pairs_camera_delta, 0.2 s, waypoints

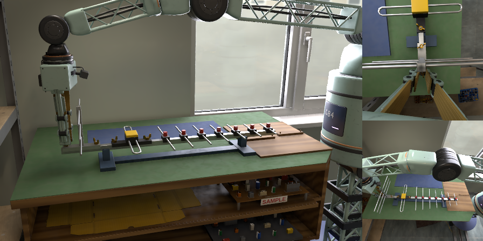R -375 52 1140, 0 96 30, 9 30 -95, 22. Base. Camera 1293, 0 -96 -29

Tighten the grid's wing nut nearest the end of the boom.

position x=+0 y=+0 z=+0 rotation rx=+0.0 ry=+0.0 rz=+0.1 grip=-22 | base forward=+0 left=+0 turn_left=+0.0
